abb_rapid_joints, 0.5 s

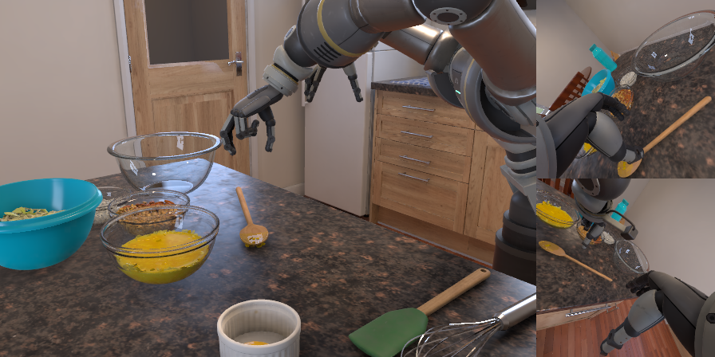R joints 138 17 -85 125 -98 98 -73, 478 51 204, 0 0 -100, 100 0 0, 81, tips 13 -10 103, 18 89 104, 3 90 105, -11 90 102, -24 88 86. L joints -24 131 49 119 73 -66 87, 625 210 138, 0 0 -100, -97 -26 0, 52, tips 13 -7 104, 20 -72 105, 5 -72 105, -8 -33 55, -18 -33 50. Torso joints 181. Camera 479 1073 355, 13 -94 -30, -99 -13 -2
T_ROB_R: MoveAbsJ [137.6,16.5,-84.8,125.1,-97.8,97.7,-72.5], vmax, fine, tool0;
T_ROB_R: g_MoveTo 80.6;
T_ROB_R: Set_thumb [12.5,-10.3,103.3];
T_ROB_R: Set_index [17.8,89.0,104.3];
T_ROB_R: Set_middle [3.3,89.6,105.3];
T_ROB_R: Set_ring [-10.6,89.9,102.2];
T_ROB_R: Set_little [-23.7,87.8,85.8];
T_ROB_L: MoveAbsJ [-24.1,131.3,48.7,119.5,73.1,-65.6,86.6], vmax, fine, tool0;
T_ROB_L: g_MoveTo 52.4;
T_ROB_L: Set_thumb [12.6,-7.0,104.2];
T_ROB_L: Set_index [20.1,-71.8,105.4];
T_ROB_L: Set_middle [5.2,-72.1,105.5];
T_ROB_L: Set_ring [-7.8,-33.3,55.4];
T_ROB_L: Set_little [-17.7,-32.7,49.9];
Set_torso [180.6];

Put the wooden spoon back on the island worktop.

Stop;
